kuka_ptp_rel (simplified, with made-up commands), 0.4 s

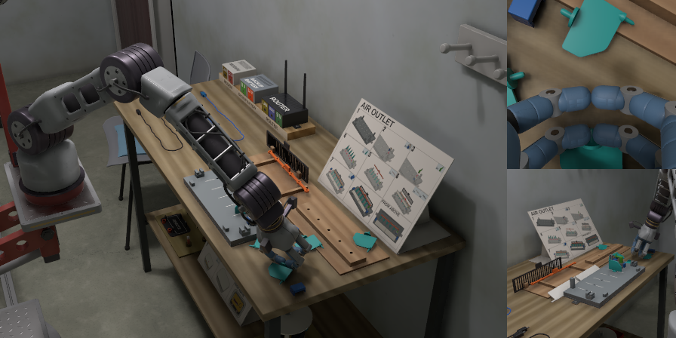R joints 60 52 76 32 51 -20, 750 -555 14, 40 13 -91, 48 -87 8, 0, tips 18 -7 131, 18 8 130, -18 8 132, -18 -9 131. Torso joints 323. Base. Camera 175 -1574 980, 37 77 -52, 90 -44 -1

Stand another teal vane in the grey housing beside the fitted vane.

PTP_REL {A1 0.00, A2 -0.18, A3 -0.02, A4 -0.08, A5 0.17, A6 0.13}
GRIP(0.5)
SET_thumb({thumb_x 0.0, thumb_y -0.8, thumb_z -1.2})
SET_index({index_x 0.0, index_y -1.4, index_z -2.1})
SET_middle({middle_x 0.0, middle_y -3.4, middle_z -2.1})
SET_ring({ring_x 0.0, ring_y 2.9, ring_z -1.8})
